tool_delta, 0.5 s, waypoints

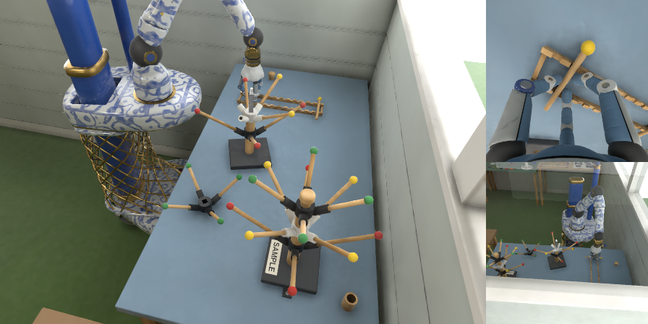R 45 795 1172, 1 100 0, 97 -1 -23, 21, tips 0 -18 147, 16 9 147, -16 9 146. Base. Camera 819, 1 71 70, 100 -1 0

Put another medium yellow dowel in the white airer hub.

R500500500500500500490t500502499i490495500m502499500 B500500500
